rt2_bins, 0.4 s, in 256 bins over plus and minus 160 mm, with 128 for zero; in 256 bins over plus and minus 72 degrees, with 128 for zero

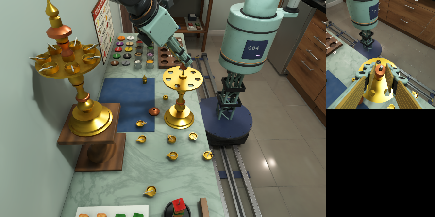R 529 -468 330, -31 54 -78, 87 50 0, 29. Camera 1197 -564 726, -71 2 -70, 3 100 1

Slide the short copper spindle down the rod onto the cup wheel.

0 128 128 106 128 128 128 189
